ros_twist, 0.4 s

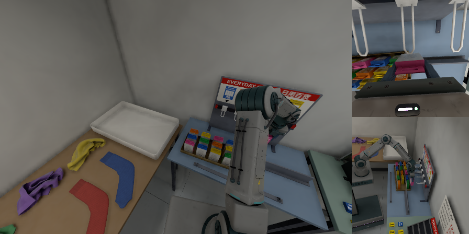R 578 -273 218, 12 -3 -99, -20 -98 0, 65. Base. Camera 5 167 816, 72 14 -68, 20 -98 0

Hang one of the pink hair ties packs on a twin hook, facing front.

twist: {linear: {x: 0.036, y: -0.008, z: 0.000}, angular: {x: 0.01, y: -0.01, z: -0.08}}
gripper: {position: 0.062}
cmd_vel: {linear: {x: 0.000, y: 0.000}, angular: {z: 0.000}}
